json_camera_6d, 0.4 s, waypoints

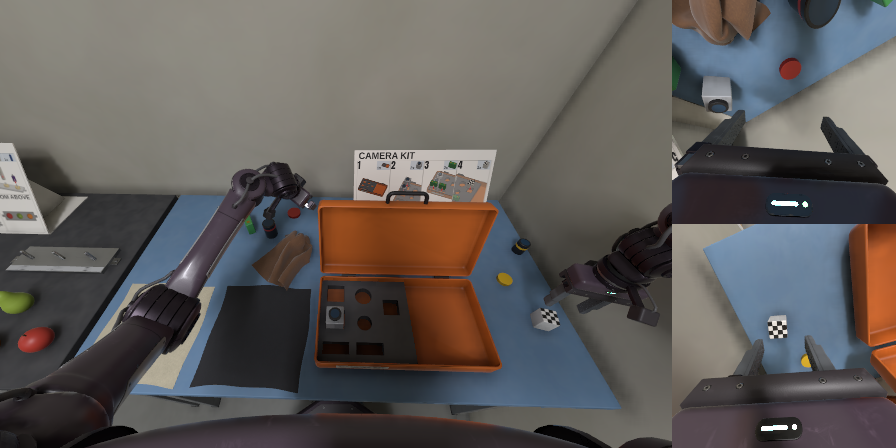R 528 183 555, 0 66 75, -97 -19 17, 58. L -120 -92 780, 6 5 100, -79 -61 8, 110. Base. Head 0 49. Camera 662, 0 -66 -75
{"right": {"position": [0.528, 0.183, 0.555], "rotation": [-0.258, 0.728, -0.635, -0.966, -0.194, 0.171], "gripper": 0.058}, "left": {"position": [-0.120, -0.092, 0.780], "rotation": [-0.615, 0.788, -0.005, -0.786, -0.613, 0.080], "gripper": 0.110}, "base": [0.000, 0.000, 0.000], "head": [-0.001, 0.850]}

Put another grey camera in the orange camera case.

{"right": {"position": [0.528, 0.183, 0.554], "rotation": [-0.258, 0.728, -0.635, -0.966, -0.193, 0.171], "gripper": 0.058}, "left": {"position": [-0.156, -0.045, 0.750], "rotation": [-0.400, 0.914, -0.070, -0.879, -0.360, 0.313], "gripper": 0.110}, "base": [0.000, 0.000, 0.000], "head": [0.000, 0.852]}
